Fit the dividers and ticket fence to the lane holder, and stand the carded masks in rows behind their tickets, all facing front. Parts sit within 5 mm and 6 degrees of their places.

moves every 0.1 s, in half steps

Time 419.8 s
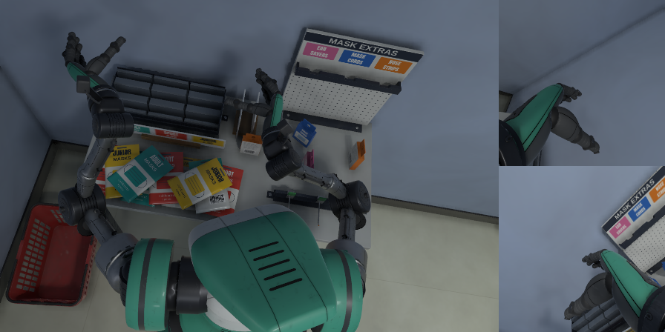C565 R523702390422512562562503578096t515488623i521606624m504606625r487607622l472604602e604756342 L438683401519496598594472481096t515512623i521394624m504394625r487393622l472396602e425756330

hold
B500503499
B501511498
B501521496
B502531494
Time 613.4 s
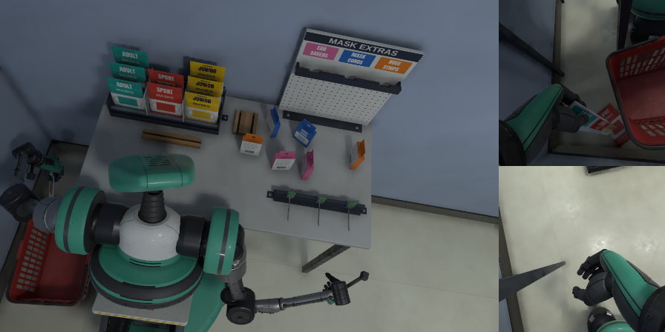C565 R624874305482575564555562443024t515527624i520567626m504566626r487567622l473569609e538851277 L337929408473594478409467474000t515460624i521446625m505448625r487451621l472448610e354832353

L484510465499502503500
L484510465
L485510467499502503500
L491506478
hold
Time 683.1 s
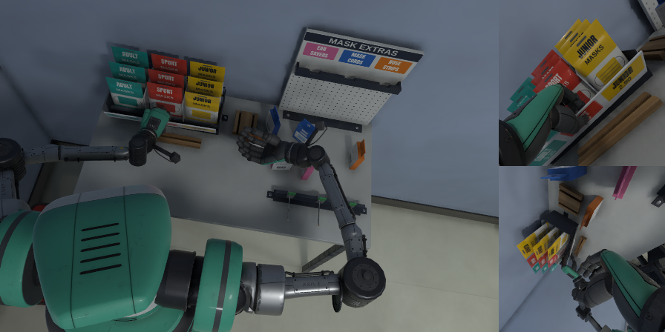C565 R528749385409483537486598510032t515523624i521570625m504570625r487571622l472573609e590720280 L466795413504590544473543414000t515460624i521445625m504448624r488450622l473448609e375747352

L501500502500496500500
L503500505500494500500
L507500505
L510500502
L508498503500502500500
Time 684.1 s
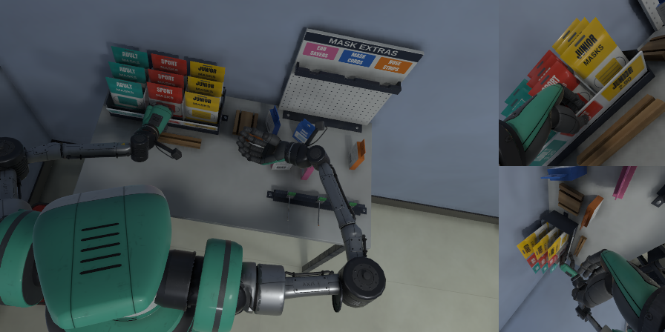C565 R528749385409483537486598510032t515523624i521570625m504570625r487571622l472573609e590720280 L468796417504590543471542414000t515460624i521445625m504448624r488450622l473448609e377747353

L499502503500502500500
L499502503
hold
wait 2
L501500502
L500500504
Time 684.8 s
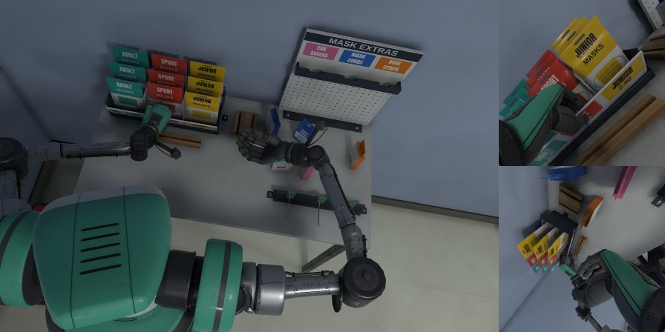C565 R528749385409483537486598510032t515523624i521570625m504570625r487571622l472573609e590720280 L467796417505590543471542414000t515460624i521445625m504448624r488450622l473448609e377747353

L501498506
L502498508
L502500508e503492505
L500500509
L499502507
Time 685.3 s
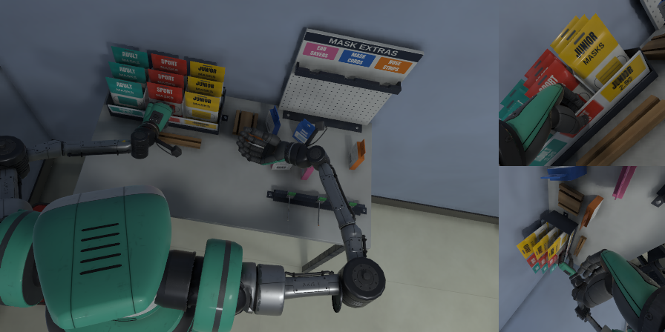C565 R528749385409483537486598510032t515523624i521570625m504570625r487571622l472573609e590721280 L468796419505590543470542414000t515460624i521445625m504447625r488450622l472448609e378746353

L501504506
L500506504
hold
L500504504500500500500
hold
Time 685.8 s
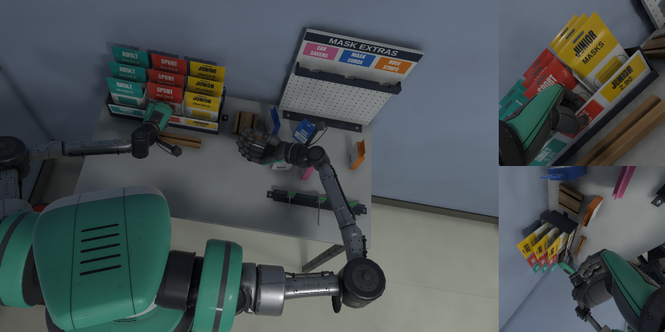C565 R528749385409483537486598511032t515523624i521570625m504570625r487571622l472573609e590721280 L468797420505590543470543414000t515460624i521445625m504448625r488450622l472448610e378746353

hold
L498506505
L498508505499500503500
L498510505
L500510504
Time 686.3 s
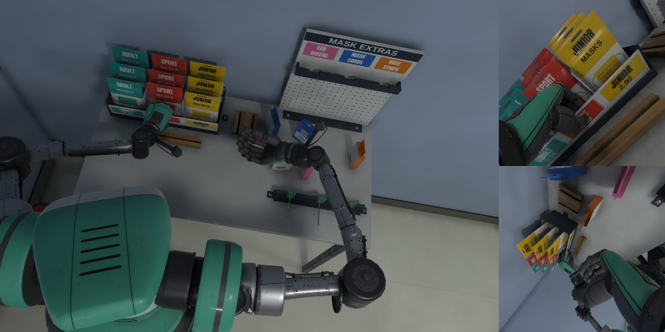C565 R528749384409483537486598511032t515523624i521570625m504570625r487571622l472573609e590721280 L468798420504590543470542415000t515460624i521445625m504448625r488450622l472448610e378747353

L500510504500500500500
L498508505
L498508505
L498508505
Lt498483493i499511496r501504498
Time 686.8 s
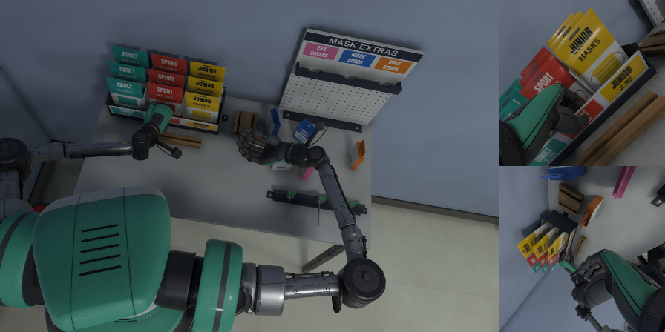C565 R528749384409483537486598511032t515523624i521570625m504570625r487571622l472573609e590720280 L468799420505590544470543415000t515460623i521445625m504448625r488450622l472448610e378748353

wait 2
L497506504t499491497i500506498m500502499r500502499
L499506503t501500500i501500500m500501500r499500500
L498504501t500501500i500499500m500499500r500499500l500499500
L496504497t500501500i500498500m500498500r500498500l500498500
L498502496t500502500i499498500m500497500r500498500l500498500
L498498496t500503499i500498499m500497499r500497500l500498500
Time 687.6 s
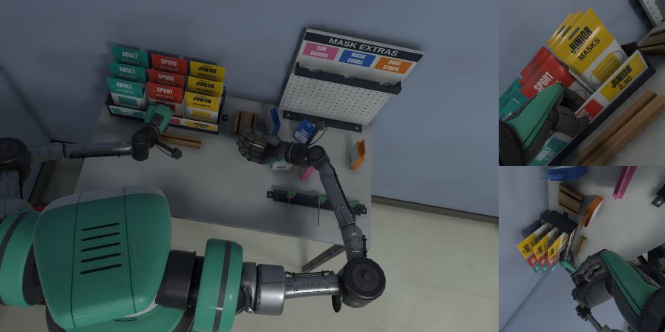C565 R528749385409483537486598510032t515523624i521570625m504570625r487571622l472573609e590721280 L468800419504590544470543415005t515463624i521441626m504445625r487447622l472445610e378748353

L499490498502500499500t500503500i500498499m500497499r500497499l500497500
L499482498508500498500i500498499m500497499r501497499l500497500
L501480497514500497500r501499500
L500484496519500497500i500501500
L500490496523500497500m500498501r500499500l500498500
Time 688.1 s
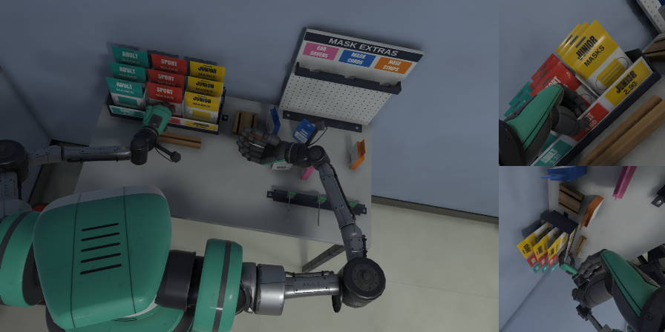C565 R528749385409483537486598510032t515523624i521570625m504570625r487571622l472573609e590721280 L468795419506584554471553421010t515465624i521439625m504441624r488444622l472442610e377749352

L500494496521500498500t500501501i500501501r500495500l500494500e500510496
L500498496513500498500
Lt500501500
Lt500501500r499499500
Li500499500
Ll500501499
hold
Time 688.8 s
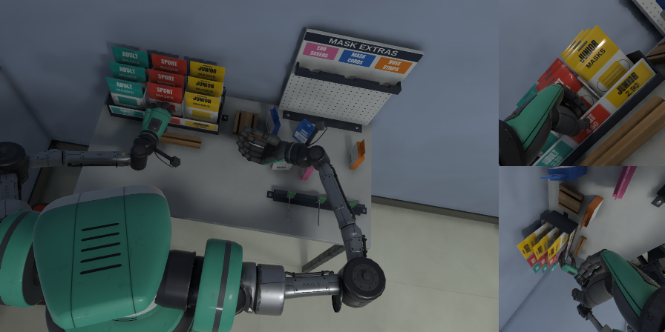C565 R528749385409483537486598510032t515523624i521570625m504570625r487571622l472573609e590720280 L468795419507579560471559425013t515467624i521439626m504440625r487439622l472437609e376750351

L501498502503500501500
L500498504504500500500
L501500506506500499500
L501500506508500498500
L501500506506500499500
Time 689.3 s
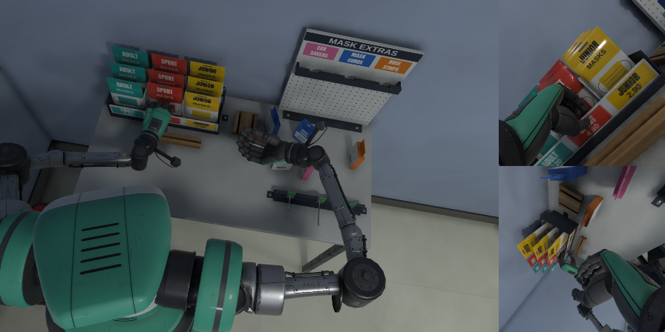C565 R528749385409483537486598510032t515523624i521570625m504570625r487571622l472573609e590720280 L468795420507576564472563428012t515467625i521439626m504440625r487439622l472437609e377751351

L501500506m500499500
L500500504
Lm500497501
L498498501m500496502
L498498496
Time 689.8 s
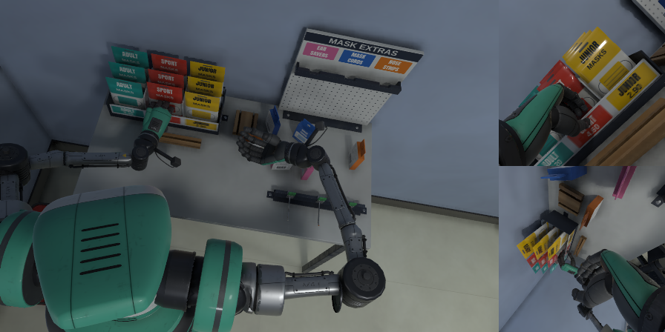C565 R528749385409483537486598510032t515523624i521570625m504570625r487571622l472573609e590720280 L468794420507576565472564429012t515467625i521439626m504441625r487439622l472437609e377751351

L497492495m500495502
L499488494
L499488494m500499500
Lm500502499
hold
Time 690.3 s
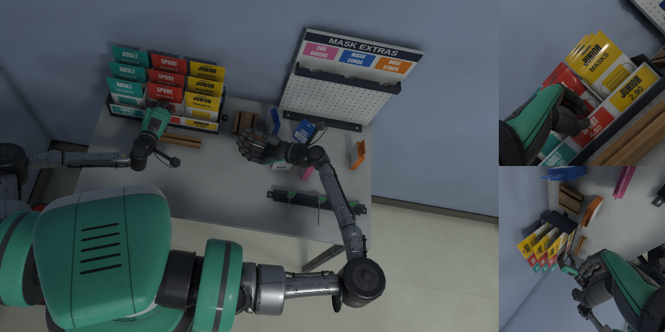C565 R528749385409483537486598510032t515523624i521570625m504570625r487571622l472573609e590720280 L468792419507576565472564428013t515467625i521439626m504438626r487439622l472437609e376751351

hold
L498478487
L496454475496502497500t500503500i500498500m500498500r500497500l500497500e479478499
L493444474489506488500t500504500i500496500m500496500r500496500l500496500e465468493
L493444481482512478500e457468486
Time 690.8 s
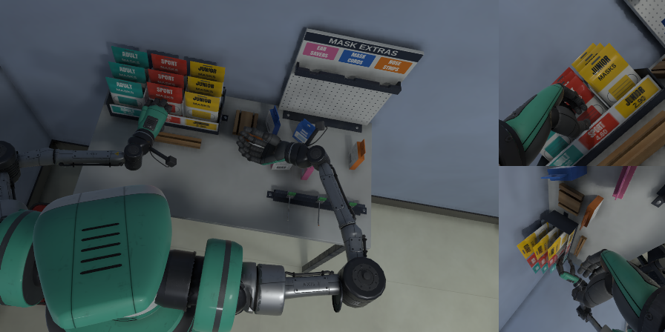C565 R528749385409483537486598511032t515523624i521570625m504570625r487571622l472573609e590720280 L467783415514579560473562426019t515470625i521436626m504436625r487436622l472434609e372747350

L492444488479514473500e452468482
L493444490478516471500e454468481
L495434498479516473500e460462484
L497426508478516475500
L501426524481514476500
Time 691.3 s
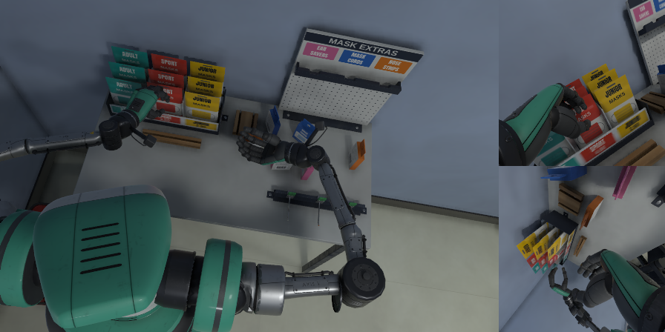C565 R528749385409483537486598510032t515523624i521570625m504570625r487571622l472573609e590721280 L467766414542581541477553418021t515471625i521435626m504435625r487435622l472433609e361738346

L503438541485510480500
L504464552492506488500
L506484551
L504496534
hold
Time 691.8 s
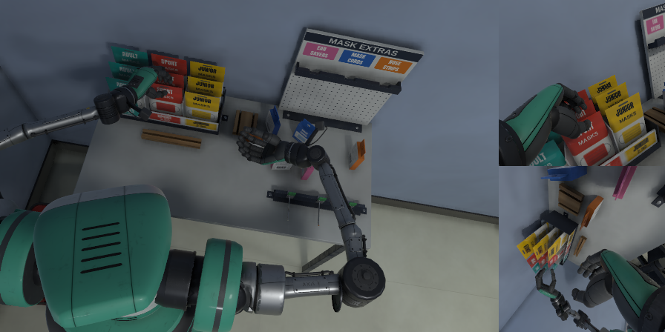C565 R528749385409483537486598510032t515523624i521570625m504570625r487571622l472573609e590721280 L468759425549580535478550416021t515471625i521435626m504435625r487435622l472433609e363733348

hold
hold
hold
hold
L500502500
hold
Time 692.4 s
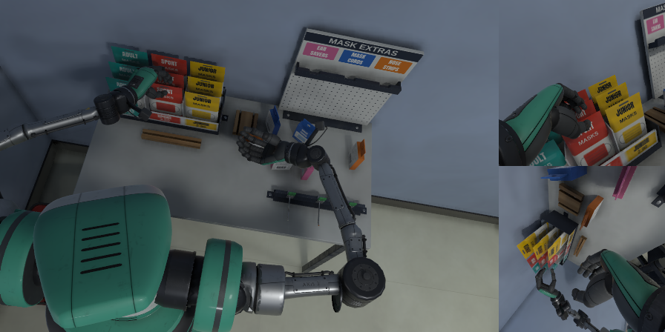C565 R528749385409483537486598510032t515523624i521570625m504570625r487571622l472573609e590721280 L468759425549580535478550416021t515471625i521435626m504435625r487435622l472433609e364733348

hold
hold
L501504502500494500500
L502508504503486501500e510508506
L503510505504484500500
L501508506506484499500
